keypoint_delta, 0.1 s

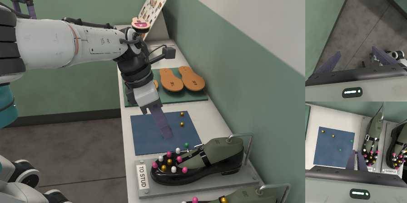R 36 433 521, 38 93 1, 15 -5 -99, 10. L -621 383 1286, 0 100 0, 77 0 -64, 128. Camera 522, 0 55 84, 100 0 0

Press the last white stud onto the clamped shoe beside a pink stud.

R505494459527488491524488510 L500500500501500500500500500
